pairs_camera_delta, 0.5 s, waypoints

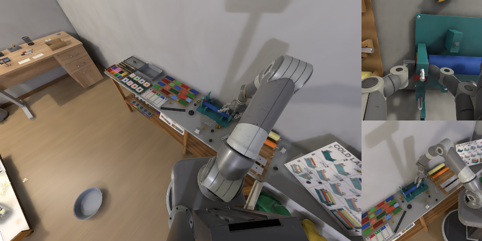R 426 -44 1002, 1 50 86, -78 -53 32, 17, tips 0 -22 175, 30 107 171, 0 18 177, -30 95 176. Base. Camera 896, 0 -54 -84

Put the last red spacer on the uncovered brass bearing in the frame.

position x=+0 y=+1 z=+2 rotation rx=+0.1 ry=+0.0 rz=+0.0 grip=-4 thumb thumb_x=+0 thumb_y=-1 thumb_z=+0 index index_x=+0 index_y=+1 index_z=-1 middle middle_x=+0 middle_y=+1 middle_z=+0 ring ring_x=+0 ring_y=+0 ring_z=+0 | base forward=+0 left=+0 turn_left=+0.0
